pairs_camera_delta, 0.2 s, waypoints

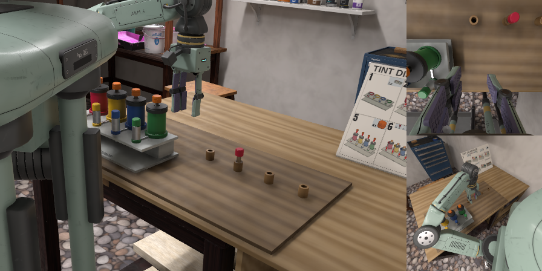R -39 -71 1035, -7 93 36, 76 28 -58, 42. Base. Camera 498, 6 -93 -36

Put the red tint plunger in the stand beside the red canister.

position x=+89 y=+39 z=+10 rotation rx=+0.3 ry=-0.2 rz=-0.5 | base forward=+0 left=+0 turn_left=+0.0
